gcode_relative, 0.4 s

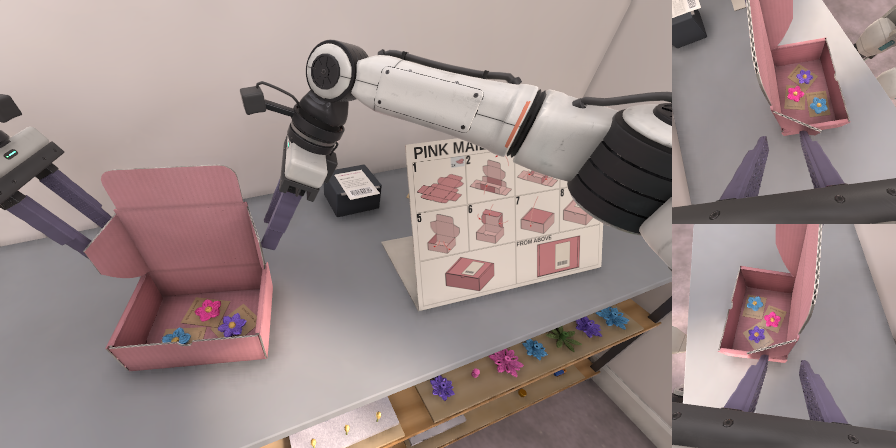R 536 84 165, -1 42 -91, 100 4 0, 48. L 526 349 164, 1 -41 -91, -100 -3 0, 48. Base. Camera 154 -4 499, 76 -3 -65, -4 -100 0

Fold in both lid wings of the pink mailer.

T1 G91 G1 X-4.2 Y47.3 Z-0.2
T2 G91 G1 X-0.6 Y-47.0 Z-0.2
